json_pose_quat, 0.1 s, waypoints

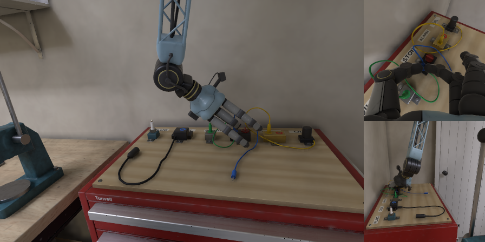R 526 -568 60, 11 -72 -68, -99 -12 -3, 2, tips 0 -16 159, 30 95 176, 0 10 162, -30 95 176. Camera -116 -314 315, 94 -12 -33, -16 -98 -9
{"arm": {"position": [0.526, -0.568, 0.060], "rotation": [0.252, 0.682, -0.614, 0.307], "gripper": 0.002, "thumb": [0.000, -0.016, 0.159], "index": [0.030, 0.095, 0.176], "middle": [0.000, 0.010, 0.162], "ring": [-0.030, 0.095, 0.176]}}

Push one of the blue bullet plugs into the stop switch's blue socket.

{"arm": {"position": [0.525, -0.568, 0.055], "rotation": [0.256, 0.684, -0.612, 0.304], "gripper": 0.000, "thumb": [0.000, 0.006, 0.143], "middle": [0.000, -0.024, 0.134]}}
